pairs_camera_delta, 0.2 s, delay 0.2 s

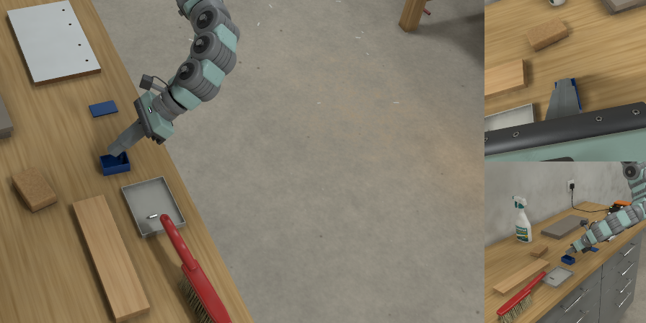R -286 -27 1639, -76 59 27, -34 -73 60, 0. Base. Camera 1294, 10 -66 -75

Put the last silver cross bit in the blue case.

position x=+22 y=+0 z=+17
